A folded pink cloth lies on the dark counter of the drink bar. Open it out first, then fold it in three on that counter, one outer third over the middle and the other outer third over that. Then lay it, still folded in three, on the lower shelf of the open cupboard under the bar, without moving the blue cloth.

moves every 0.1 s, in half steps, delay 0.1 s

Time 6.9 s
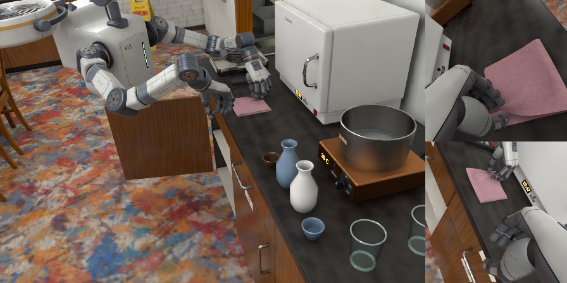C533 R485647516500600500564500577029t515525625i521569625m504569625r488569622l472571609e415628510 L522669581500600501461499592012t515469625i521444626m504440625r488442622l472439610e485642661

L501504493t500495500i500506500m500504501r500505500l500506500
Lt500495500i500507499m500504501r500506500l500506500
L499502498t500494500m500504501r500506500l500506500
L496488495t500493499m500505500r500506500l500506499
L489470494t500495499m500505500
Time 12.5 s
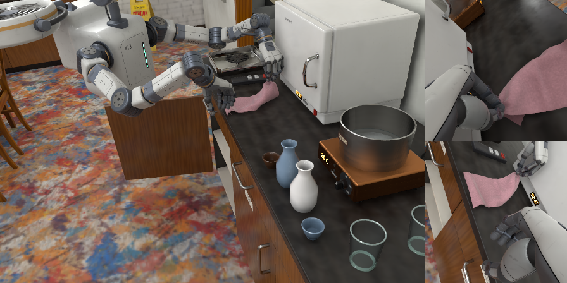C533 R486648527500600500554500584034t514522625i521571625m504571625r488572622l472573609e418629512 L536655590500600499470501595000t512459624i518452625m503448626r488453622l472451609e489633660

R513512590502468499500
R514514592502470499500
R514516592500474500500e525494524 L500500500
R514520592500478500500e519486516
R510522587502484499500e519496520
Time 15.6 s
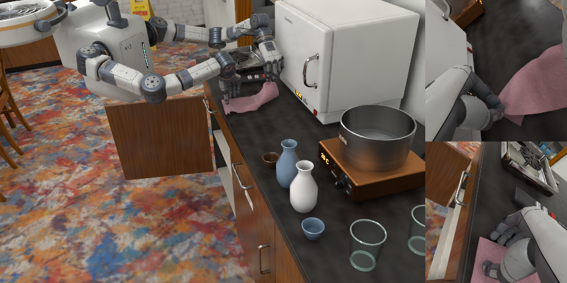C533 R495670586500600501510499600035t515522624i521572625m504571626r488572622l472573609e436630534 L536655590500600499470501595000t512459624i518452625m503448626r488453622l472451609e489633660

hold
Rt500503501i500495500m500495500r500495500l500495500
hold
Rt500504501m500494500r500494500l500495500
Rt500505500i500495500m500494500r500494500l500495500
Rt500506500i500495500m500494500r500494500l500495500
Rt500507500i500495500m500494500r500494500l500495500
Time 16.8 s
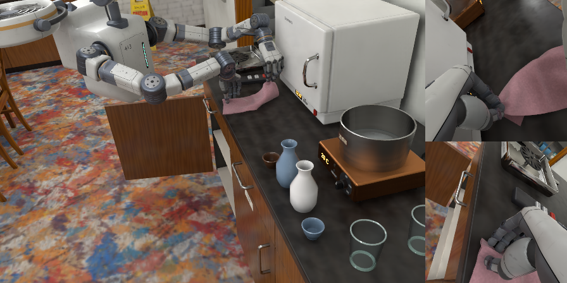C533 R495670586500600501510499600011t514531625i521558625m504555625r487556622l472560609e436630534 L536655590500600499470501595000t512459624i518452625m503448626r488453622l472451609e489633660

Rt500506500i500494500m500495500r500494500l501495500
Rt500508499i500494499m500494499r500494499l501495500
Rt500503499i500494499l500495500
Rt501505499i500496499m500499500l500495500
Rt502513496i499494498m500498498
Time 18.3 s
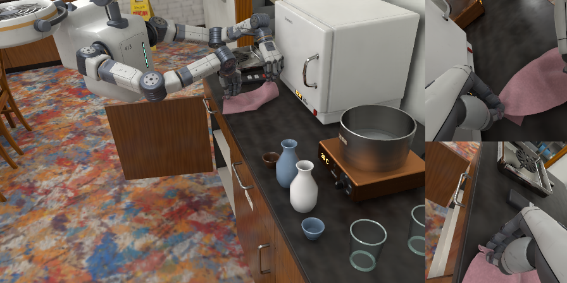C533 R495665583500600501510499600000t514537625i521552626m504551626r487547621l472549609e436627533 L536655590500600499470501595000t512459624i518452625m503448626r488453622l472451609e489633660

hold
R496486491500498500500 L502494495500498500500
R492470482 L505488487500496500500
R488454470498496501500 L507482480500496500500
R487442462498494501500 L509476475500496500500
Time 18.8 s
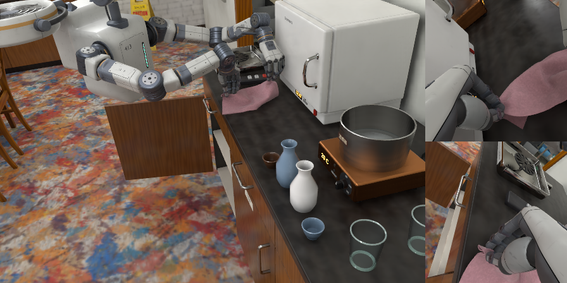C533 R494660580500600501509499600000t514537625i522552626m504551626r487547621l472549609e436626532 L537653588500600499468501595000t512459624i518452625m503448626r488453622l472451609e490632658

R490434454500494500500 L510468466500494500500
R494434448498496501500 L511460459
R499438446498498501500 L512452452500498500500
R505444450 L512450450
R508456458 L510458457
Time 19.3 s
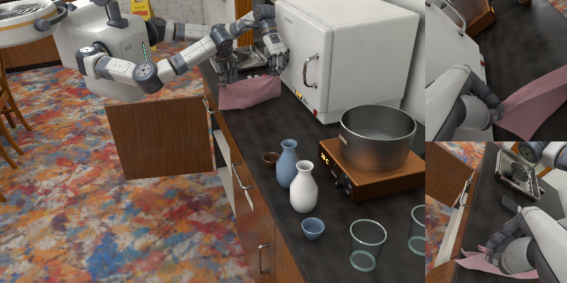C533 R493643567500600500505500600000t514537625i522552626m504551626r487547621l472549609e435617527 L540643577500600499465501594000t512459624i518452625m503448626r488453622l472451609e493627647

R507470469 L507470471500500500500
R504484483 L505484485
R500494496
L500500500
hold
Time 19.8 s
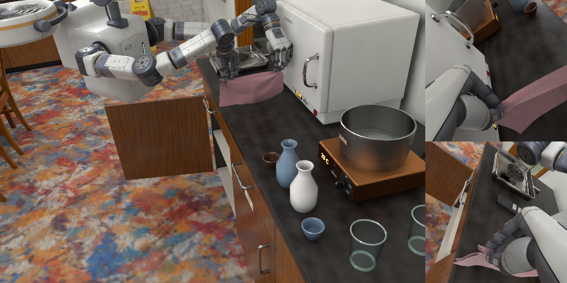C533 R494637561500600500505500600000t514537625i522552626m504551626r487547621l472549609e435611528 L541637572500600499465501594000t512459624i518452625m503448626r488453622l472451609e494621639

hold
hold
hold
hold
hold
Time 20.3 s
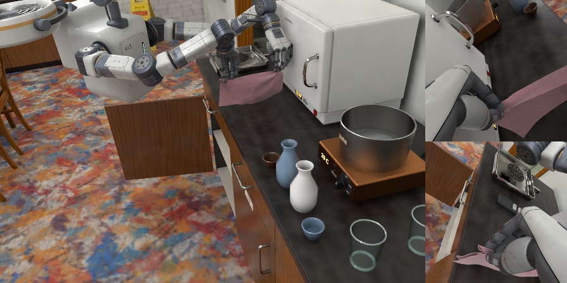C533 R494637561500600500505500600000t514537625i522552626m504551626r487547621l472549609e435611528 L541637572500600499465501594000t512459624i518452625m503448626r488453622l472451609e494621639

hold
hold
hold
hold
hold
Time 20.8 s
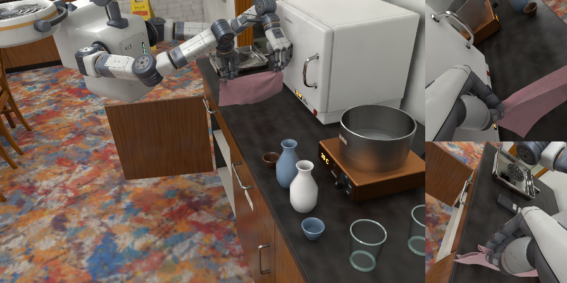C533 R494637561500600500505500600000t514537625i522552626m504551626r487547621l472549609e435611528 L541637572500600499465501594000t512459624i518452625m503448626r488453622l472451609e494621639

hold
hold
hold
hold
hold
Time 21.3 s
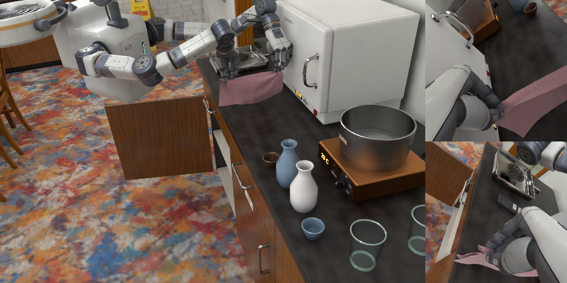C533 R494637561500600500505500600000t514537625i522552626m504551626r487547621l472549609e435611528 L541637572500600499465501594000t512459624i518452625m503448626r488453622l472451609e494621639

hold
hold
hold
hold
hold
hold
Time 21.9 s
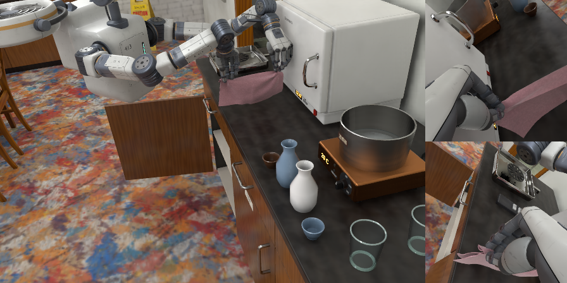C533 R494637561500600500505500600000t514537625i522552626m504551626r487547621l472549609e435611528 L541637572500600499465501594000t512459624i518452625m503448626r488453622l472451609e494621639

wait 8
R504504479501500497500 L505506481
R507510458500500496500 L509512459
R509520444500500494500 L511520443
R511530443500500494500 L513528443
R508540466 L509540468
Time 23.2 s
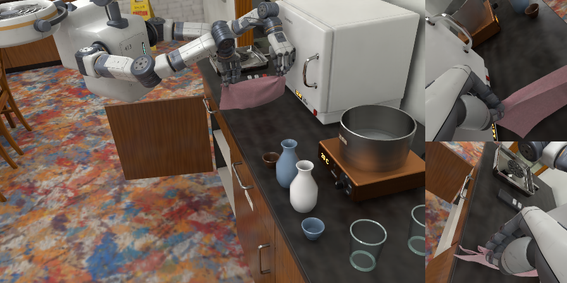C533 R495639554503600500505500600000t514537625i522552626m504551626r487547621l472549609e434611527 L543639564500600499465501594000t512459624i518452625m503448626r488453622l472451609e494619632

R501546497499500503500e496516495 L501546497
R493538531500500504500 L494538533
R490526554500500504500 L489526557
R487516568 L485516569
R486510575499500503500 L483510574
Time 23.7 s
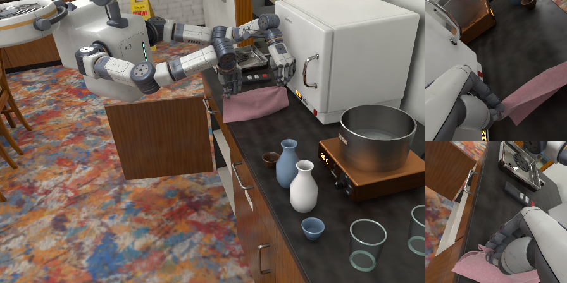C533 R495650556502600500505500600000t514537625i522552626m504551626r487547621l472549609e433616525 L542649566501600499465501594000t512459624i518452625m503448626r488453622l472451609e493626636

R484510576 L484508576
R483512574501500502500 L485510573
R486522564 L486518566
R489530557 L487528557502500499500
R490538550 L488538550
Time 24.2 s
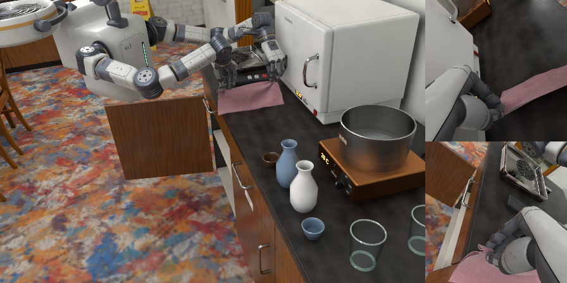C533 R491653575500600499505501600000t514537625i522552626m504551626r487547621l472549609e434622528 L538653586500600498465502594000t512459624i518452625m503448626r488453622l472451609e490632655

R491542541 L491542541
R492542534 L492540534
R495538526 L494536526
R496534521 L496532521
R496530517e499510503 L497530519
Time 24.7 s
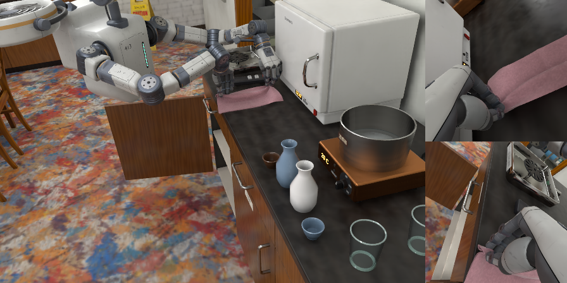C533 R488664586500600500505500600000t514537625i522552626m504551626r487547621l472549609e434629531 L536664596500600499465501594000t512459624i518452625m503448626r488453622l472451609e485636667

R497524514 L497524514
R497516508 L499518509
R498510505 L500510504
hold
hold
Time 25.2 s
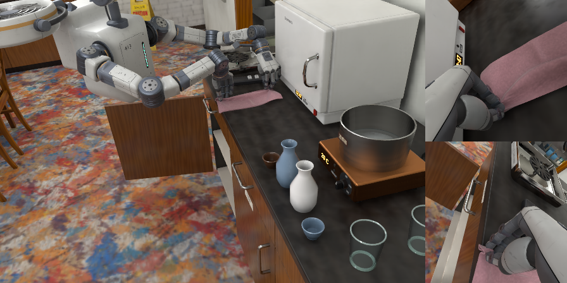C533 R488670590500600500505500600000t514537625i522552626m504550626r487547621l472549609e434632531 L535669600500600498465502594000t512459624i518452625m503448626r488453622l472451609e483638670

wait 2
R500502500t503520492i498491496m500496497r500503501l499502500 L500504504t505483493i502510496m501505497r500498500l500498501
R501502502t502506497i499502499m499506499r499512502l498509501 Lt504497498i503498500m501495499r500492500l498490502
R500502504t501491499i500515500m500514499r499521501l499521501 L500504504t503514500i502483501m501488499r499482501l499480501
R499500507t501484500i500516501m500517500r499522500l500522500 L498502505t503520501i501479502m500485500r500481500l500477500
R499500507t501481501i500518500m500515500r501515499 L499500507t502520501i501478500m500485500l501485499
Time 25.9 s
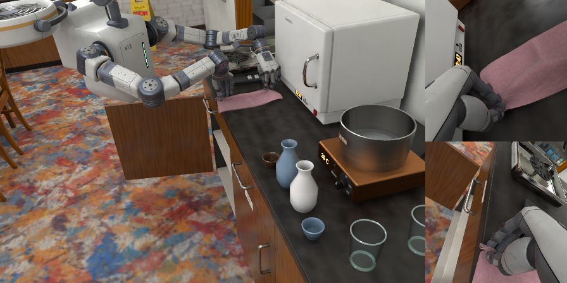C533 R488670590500600500505500600004t514538624i521556625m504556625r487557623l471557610e434632532 L535670600500600499465501594000t513460623i520449625m504443625r487445622l471442611e483638670

R499500507t500490500i500509499m500510500l501507499 L499498507t500511500i501488500r501491499l501492499
R499500507t500497500i500504499m500505500l501503499 L498498505i500495499r500494500l501497499
R499498507 L498498505r500496500
R500494504 L500494504
R501486502 L500488504
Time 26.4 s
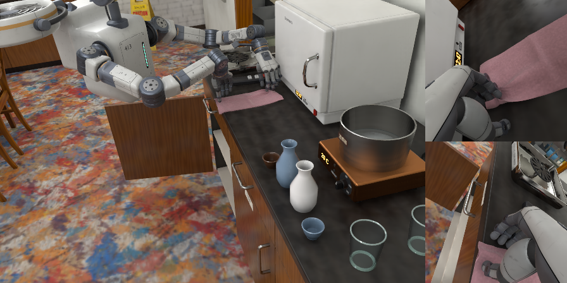C533 R487670592500600500505500600036t515521624i521572625m504572625r488572622l472574609e434632532 L534669602500600499465501594035t515479624i521428625m504428625r488428622l472426609e482638672

R501472497 L499474498t500499500
R504462488 L500462485
R509466464501502502500 L501464461
R516478439503504501500 L500476437
R522490422502504499500 L501488418
